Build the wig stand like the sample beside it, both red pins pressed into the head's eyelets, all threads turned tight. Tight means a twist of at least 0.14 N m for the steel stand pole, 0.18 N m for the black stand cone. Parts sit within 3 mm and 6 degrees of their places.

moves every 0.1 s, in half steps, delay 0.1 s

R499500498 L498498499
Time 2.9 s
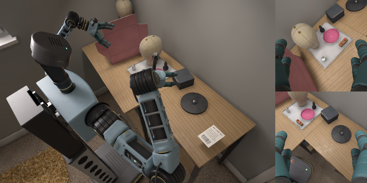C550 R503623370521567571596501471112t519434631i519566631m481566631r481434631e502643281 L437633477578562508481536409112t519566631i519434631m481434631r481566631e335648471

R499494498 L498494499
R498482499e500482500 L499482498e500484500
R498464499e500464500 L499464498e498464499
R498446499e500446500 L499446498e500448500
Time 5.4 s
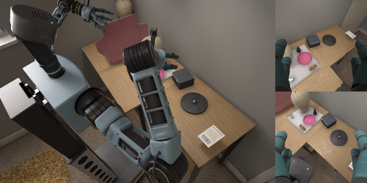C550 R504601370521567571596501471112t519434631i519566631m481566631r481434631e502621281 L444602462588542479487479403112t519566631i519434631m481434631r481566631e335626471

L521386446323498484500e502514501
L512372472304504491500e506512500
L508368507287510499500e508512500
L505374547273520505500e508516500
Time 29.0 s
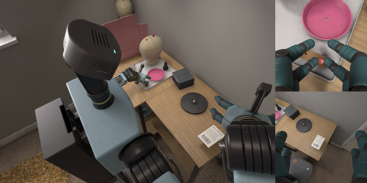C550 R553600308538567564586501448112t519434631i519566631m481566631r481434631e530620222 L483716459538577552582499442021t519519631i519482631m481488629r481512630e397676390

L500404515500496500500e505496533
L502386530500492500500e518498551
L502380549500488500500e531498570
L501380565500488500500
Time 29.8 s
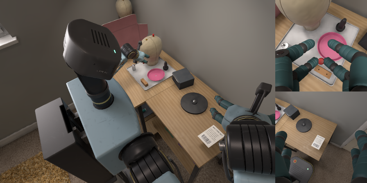C550 R553600308538567564586501448112t519434631i519566631m481566631r481434631e530620222 L484681475532577555587499450021t519519631i519482631m481488629r481512630e406674409

L509406601502490501500
L512412606502492501500
L513418608502492501500
L516426607
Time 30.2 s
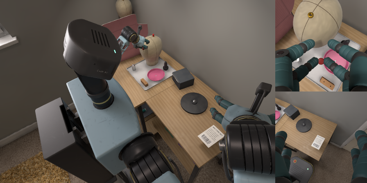C550 R553600308538567564586501448112t519434631i519566631m481566631r481434631e530620222 L486665492529577557589500455021t519519631i519482631m481488629r481512630e416667425

L516436601502496499500
L515450584502498499500
L511464560
L507480533
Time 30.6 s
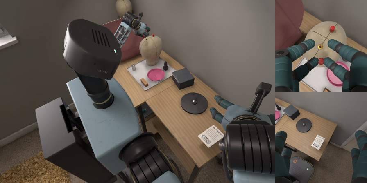C550 R553600308538567564586501448112t519434631i519566631m481566631r481434631e530621222 L488654509527577557590500457021t519519631i519482631m481488629r481512630e424657437

L502492513
L499498502
hold
hold
hold
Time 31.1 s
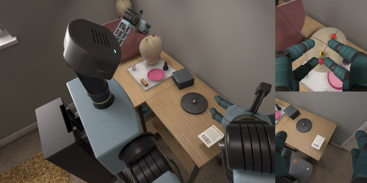C550 R553600308538567564586501448112t519434631i519566631m481566631r481434631e530621222 L489653512528577558590500457021t519519631i519482631m481488629r481512630e426654439

hold
L501500498
hold
hold
L499498498
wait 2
L505504510
L513510521
L514522523
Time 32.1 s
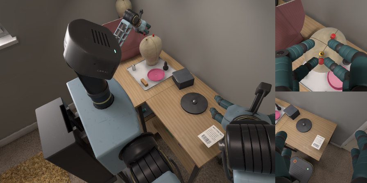C550 R553600308538567564586501448112t519434631i519566631m481566631r481434631e530620222 L489653512528577558590500457021t519519631i519482631m481488629r481512630e427654439

L511530518
L505530510
L501526504
Le494502498
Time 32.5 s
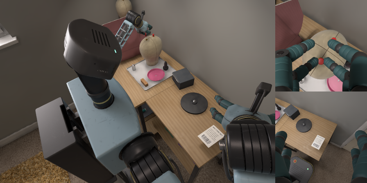C550 R553600308538567564586501448112t519434631i519566631m481566631r481434631e530620222 L492658516528577558590500457021t519519631i519482631m481488629r481512630e429654439

L498506499
hold
hold
L499500498
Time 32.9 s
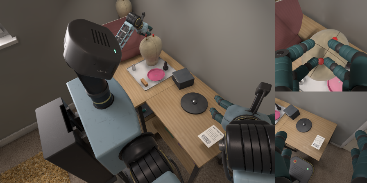C550 R553600308538567564586501448112t519434631i519566631m481566631r481434631e530621222 L492660516528577558590500457021t519519631i519482631m481488629r481512630e428654439

hold
L498502499
L498506499
L498508499
L498510499
L498508499
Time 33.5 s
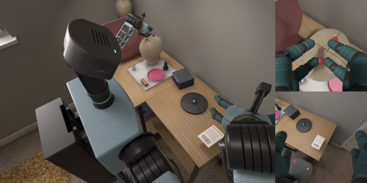C550 R553600308538567564586501448112t519434631i519566631m481566631r481434631e530621222 L492661516528577558590500457021t519519631i519482631m481488629r481512630e428655438

L498510499
L498510499
L498510499
hold
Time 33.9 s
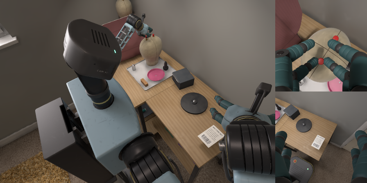C550 R553600308538567564586501448112t519434631i519566631m481566631r481434631e530620222 L492662516528577558590500457021t519519631i519482631m481488629r481512630e427656438

hold
hold
L499500498m500513494r500487494
Lm500504498r500496498
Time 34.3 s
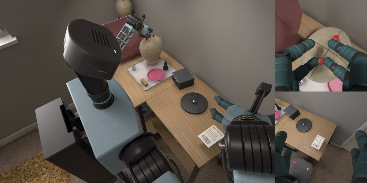C550 R553600308538567564586501448112t519434631i519566631m481566631r481434631e530620222 L492663516528577558590500457021t519519631i519482631m481488629r481512630e427656438

L499498498t500501500i500499500m500499500r500501500
Lt500504500i500496500m500497500r500503500
Lt500502500i500498500
L498496499
L498488499m500498500r500502500
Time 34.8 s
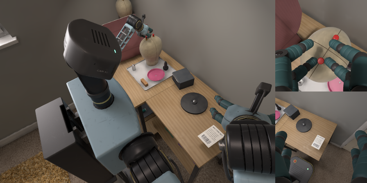C550 R553600308538567564586501448112t519434631i519566631m481566631r481434631e530620222 L492663516528577558590500457026t519521631i519479631m481485630r481514630e427656438

L498478499m500496501r500505501
L499470498m500495501r500505501
L499468498
L498476499m500497501r500503501
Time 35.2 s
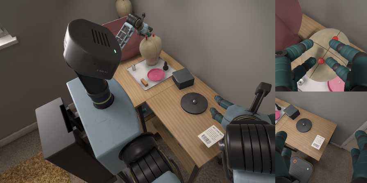C550 R553600308538567564586501448112t519434631i519566631m481566631r481434631e530620222 L492660516528577558590500457025t519521631i519479631m481482630r481518630e428655438

L498488499
hold
Lm500499500r500501500
hold
L496498499
L486498504
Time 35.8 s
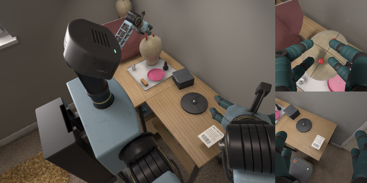C550 R553600308538567564586501448112t519434631i519566631m481566631r481434631e530620222 L492658516528577558590500457025t519521631i519479631m481479631r481521631e428654439

L474500511
L471508512
L474516509
L486520504
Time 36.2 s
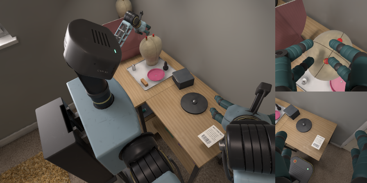C550 R553600308538567564586501448112t519434631i519566631m481566631r481434631e530621222 L488658518528577558590500457025t519521631i519479631m481479631r481521631e427654439

L495522503
L502522499
L504524499
hold
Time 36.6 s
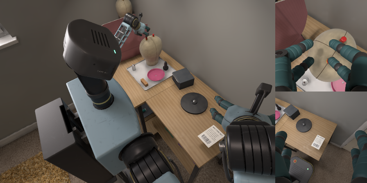C550 R553600307538567564586501448112t519434631i519566631m481566631r481434631e530620222 L488661518528576558590500457025t519521631i519479631m481479631r481521631e426655438

L502512501
hold
hold
L499492502t500504500i500496500m500496500r500508502
L494470498502500501500r500509502
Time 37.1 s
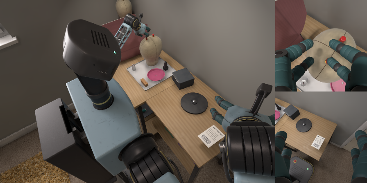C550 R553600307538567564586501448112t519434631i519566631m481566631r481434631e530620222 L488662518528576558590499457025t519521631i519479631m481479631r481519630e426656438

L472446488508500500500r500510502e474490503
L445434473513500500500i500498500r500503500
L415460458502498507500r500499499
L395496452484496512500
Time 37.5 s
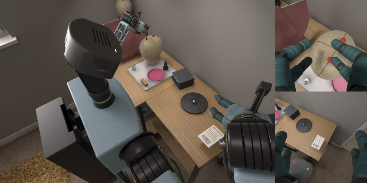C550 R554600308538567564586501448112t519434631i519566631m481566631r481434631e530620222 L485656517528575560590501457033t519525631i519476631m481475631r481527632e423655438

L393540453470494518500
L401572460461494520500r500499500
L416596466459494519500
L430610470457494518500e478512483
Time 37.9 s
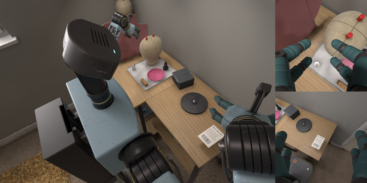C550 R553600308538567564586501448112t519434631i519566631m481566631r481434631e530620222 L467659509521583551591503459033t519525631i519475631m481475631r481525631e415657434

L447622476457494518500
L462628480457494518500
L479634485457494516500
L493632489458494515500
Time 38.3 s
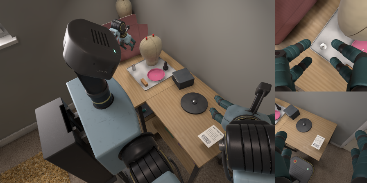C550 R553600308538567564586501448112t519434631i519566631m481566631r481434631e530620222 L457679505510595529592502461033t519525631i519475631m481475631r481525631e413659432

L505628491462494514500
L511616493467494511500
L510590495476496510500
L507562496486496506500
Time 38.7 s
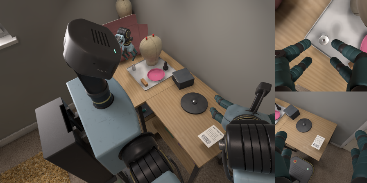C550 R553600308538567564586501448112t519434631i519566631m481566631r481434631e530620222 L457702503502600506593501464033t519525631i519475631m481475631r481525631e419660434

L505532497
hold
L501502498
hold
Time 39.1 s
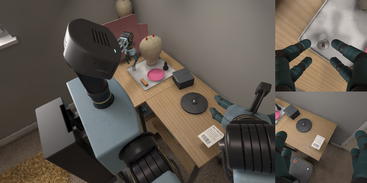C550 R553600308538567564586501448112t519434631i519566631m481566631r481434631e530621222 L458710502499600499594501466033t519525631i519475631m481475631r481525631e424659435

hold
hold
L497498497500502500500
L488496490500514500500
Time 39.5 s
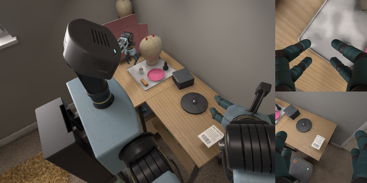C550 R553600308538567564586501448112t519434631i519566631m481566631r481434631e530620222 L459710502499600500594501466033t519525631i519475631m481475631r481525631e424659435

L480492482501530498500
L471490470501558498500
L469488464501584498500
L471488458500606500500e431490486
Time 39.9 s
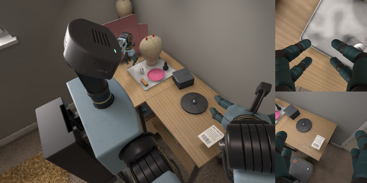C550 R553600308538567564586501448112t519434631i519566631m481566631r481434631e530620222 L456710500499600500588501452033t519525631i519475631m481475631r481525631e419660433

L477488458500618500500
L487490461500624500500
L494492465498628499500
L505494468498628499500
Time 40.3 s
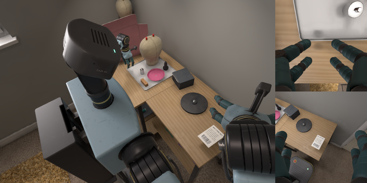C550 R553600308538567564586501448112t519434631i519566631m481566631r481434631e530620222 L452708493500600501540501408033t519525631i519475631m481475631r481525631e408658430

L512494472500628500500
L521496477500626500500
L529498481499626502500
L537498488499626502500
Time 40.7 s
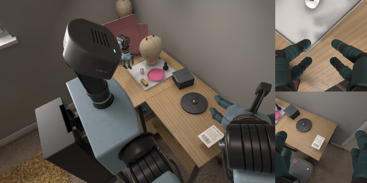C550 R553600308538567564586501448112t519434631i519566631m481566631r481434631e530620222 L454707489500600501466501406033t519525631i519475631m481475631r481525631e403655431

L546502493500628500500
L553504497498628499500
L556508502498626499500
L558508507500620500500
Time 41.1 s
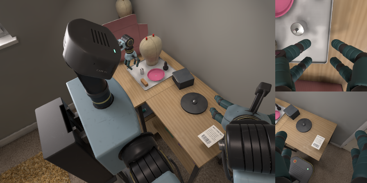C550 R553600308538567564586501448112t519434631i519566631m481566631r481434631e530620222 L461708487500600501411500455033t519525631i519475631m481475631r481525631e405650435

L558512509500612500500
L551512511500590500500
L541512510500564500500
L525506506501536498500
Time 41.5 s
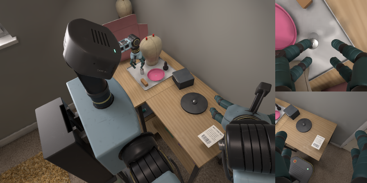C550 R553600308538567564586501448112t519434631i519566631m481566631r481434631e530620222 L471710489500600500402500520033t519525631i519475631m481475631r481525631e414649439

hold
hold
hold
L498500499500500500500
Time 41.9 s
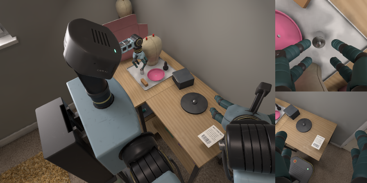C550 R553600308538567564586501448112t519434631i519566631m481566631r481434631e530621222 L475711490500600500406500535033t519525631i519475631m481475631r481525631e417650439

hold
hold
L501510496
L502524492
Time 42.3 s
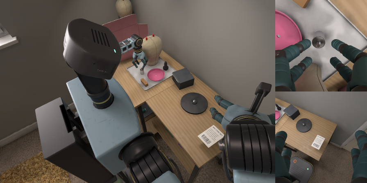C550 R553600308538567564586501448112t519434631i519566631m481566631r481434631e530620222 L475711490500600500406500535033t519525631i519475631m481475631r481525631e417650439

L503546489
L503560490
L500560492
L499548496
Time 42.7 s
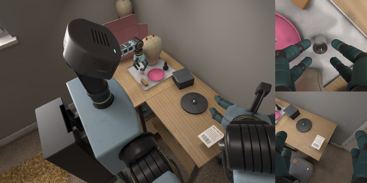C550 R553600308538567564586501448112t519434631i519566631m481566631r481434631e530620222 L475717489500600500406500535033t519525631i519475631m481475631r481525631e418653438

L499526498
L498512499
hold
hold
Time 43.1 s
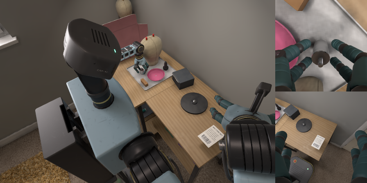C550 R553600308538567564586501448112t519434631i519566631m481566631r481434631e530620222 L475724488500600500406500535033t519525631i519475631m481475631r481525631e420655437

hold
Lt500495500i500505500m500505500r500495500
hold
Lt500495500m500505500r500495500
Lt500495500i500505500m500505500r500495500
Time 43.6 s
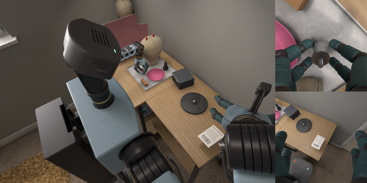C550 R553600308538567564586501448112t519434631i519566631m481566631r481434631e530621222 L475724488500600500406500535026t519521631i519479631m481479631r481521631e420655437

Lt500495500i500505500m500505500r500495500
Lt500495500i500505500m500505500r500495500
Lt500495500i500505500m500505500r500495500
Lt500495500i500505500m500505500r500495500
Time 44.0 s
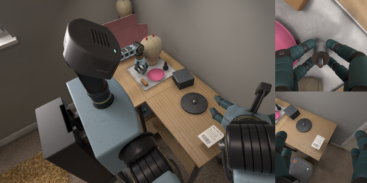C550 R553600308538567564586501448112t519434631i519566631m481566631r481434631e530620222 L475724488500600500406500535015t519515631i519484631m481484631r481516631e420655437

Lt500495500i500505500m500505500r500495500
Lt500495500i500505500m500505500r500495500
Lt500499500i500505500m500501500r500495500
Lt500497498i500504498m500505498r500495498
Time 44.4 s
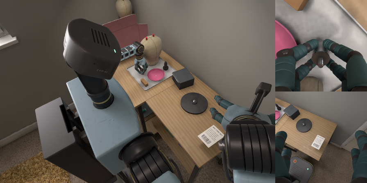C550 R553600308538567564586501448112t519434631i519566631m481566631r481434631e530620222 L475724488500600500406500535005t519510632i519488631m481488632r481511631e420655437

Lt500491496i500513494m500514494r500487494
Lt500486493i500519490m500521490r500481490
L499496498t500487494r500481490
L499482498500494500500i500517491r500483491
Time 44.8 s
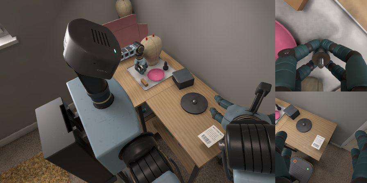C550 R553600308538567564586501448112t519434631i519566631m481566631r481434631e530621222 L475724488500600500406500535000t519507630i519492630m481492630r481508630e420655437

L501468496502486499500
L504458493506466493500
L510454488512444489500
L516452480514428481500
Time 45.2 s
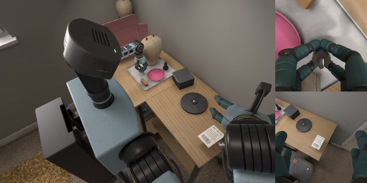C550 R553600308538567564586501448112t519434631i519566631m481566631r481434631e530620222 L476719488502600502403501524000t520505629i519492630m481493630r481508630e418654437

L524450476515422477500
L530452471512420472500
L536454469511420470500
L541458467508420467500
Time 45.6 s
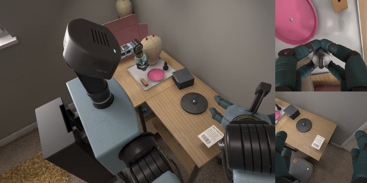C550 R553600308538567564586501448112t519434631i519566631m481566631r481434631e530620222 L481711484511598514403514479000t520505629i519492630m481493630r481508630e411654435

L547460468507420464500
L550464467501422463500
L553466470499422460500
L557468471496424457500
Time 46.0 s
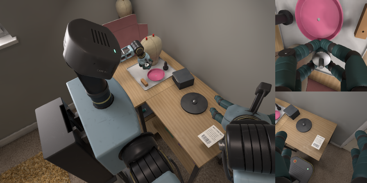C550 R553600308538567564586501448112t519434631i519566631m481566631r481434631e530620222 L489704479522594525428533439000t520505629i519492630m481493630r481508630e409659430

L561470472495424455500
L562472475491426453500
L566474476488428450500
L570476477484430449500
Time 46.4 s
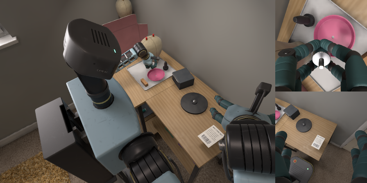C550 R553600308538567564586501448112t519434631i519566631m481566631r481434631e530620222 L500699475532588535472544415000t520505629i519492630m481493630r481508630e414668424

L573478478483432447500
L578478477479432446500
L580478478474434446500
L584478477467430448500
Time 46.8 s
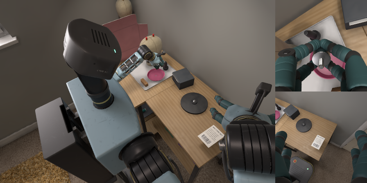C550 R553600308538567564585501448112t519434631i519566631m481566631r481434631e530620222 L513695472543580541521535409000t520505629i519492630m481493630r481508630e425676415

L585478480462430451500
L577480481465440462500
L561484485473456473500
L534490489
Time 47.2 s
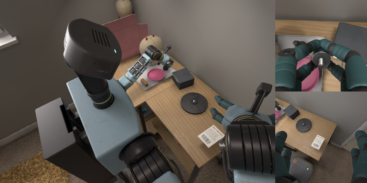C550 R554600308538567564585501448112t519434631i519566631m481566631r481434631e530620222 L527692469548577543561506421000t520505629i519492630m481493630r481508630e441680406

L514494494493490494500
hold
hold
hold
